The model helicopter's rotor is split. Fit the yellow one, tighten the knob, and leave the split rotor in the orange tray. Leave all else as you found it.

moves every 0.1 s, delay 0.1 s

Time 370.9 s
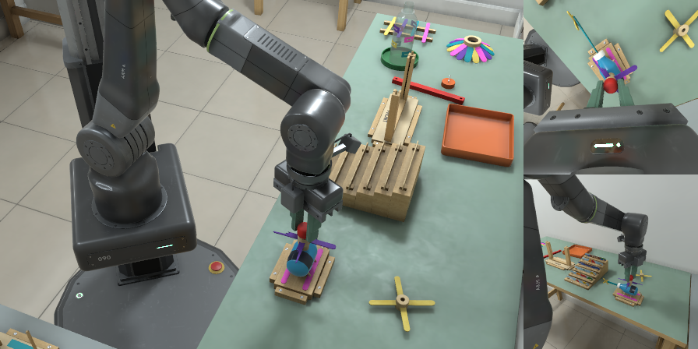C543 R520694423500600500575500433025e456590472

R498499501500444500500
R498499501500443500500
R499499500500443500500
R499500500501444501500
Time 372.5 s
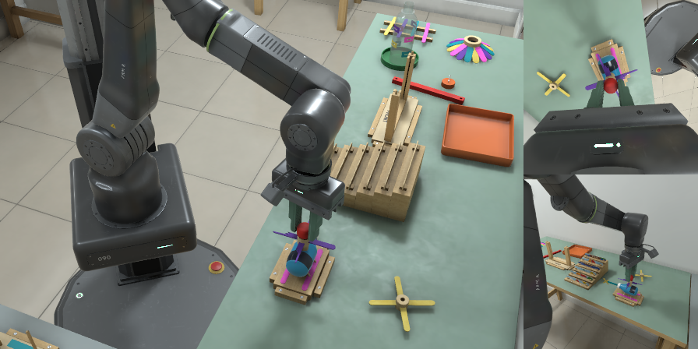C543 R520694423500600500419500559025e456590472

R499500500500444500500
R499500500500444500500
R499500500500443500500
R499500500500443500500
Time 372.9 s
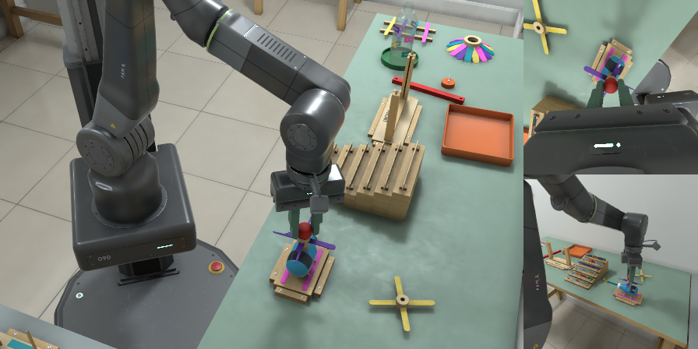C543 R520694423500600500405500469025e456590472

R499500500500449500500
R499500500500469500500
R499500500500489500500
hold
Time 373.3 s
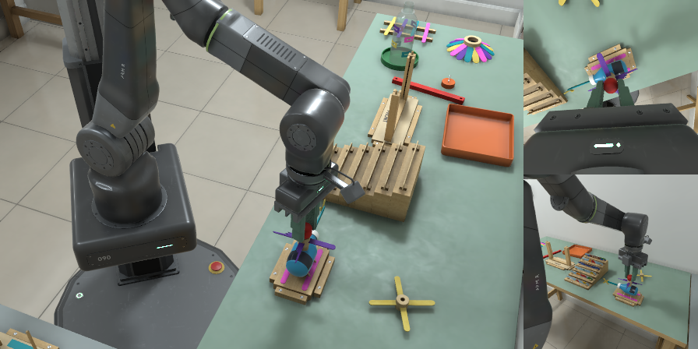C543 R520694423500600500438500421025e456590472

hold
R499500500500500500510
R499500500500500500509
hold
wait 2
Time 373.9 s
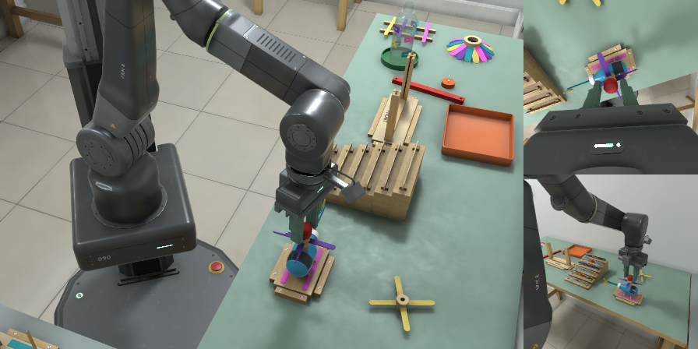C543 R520694423500600500438500421035e456590472

hold
R499499501500505500500
R499499501500526500500
R499499500500546500500
R499499500500555500500
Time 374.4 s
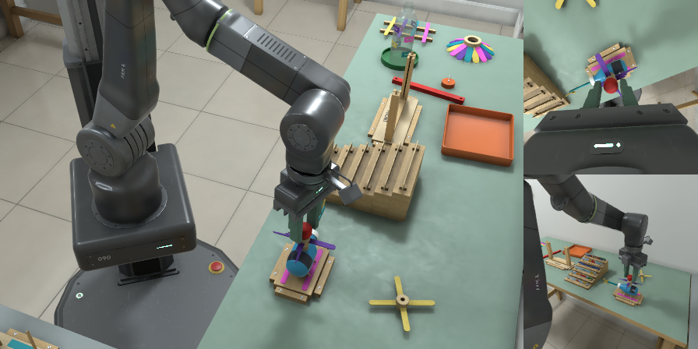C543 R520694423500600500427500432034e456590472

R499500500500556500500
R499500500500556500500
R499499500500556500500
R500499500500557500500
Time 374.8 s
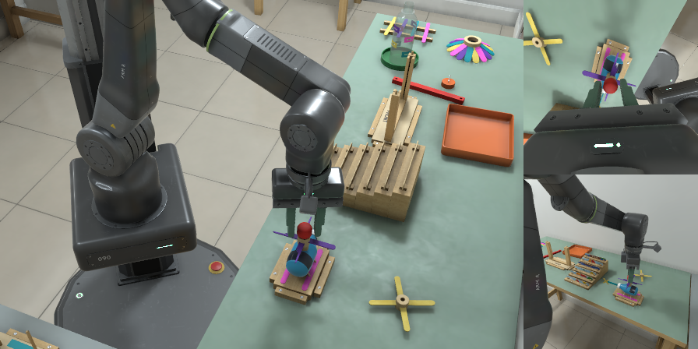C543 R520694423500600500400500507034e456590472

R500499500500557500500
R499500500500556500500
R499499500500556500500
R499499500500557500500
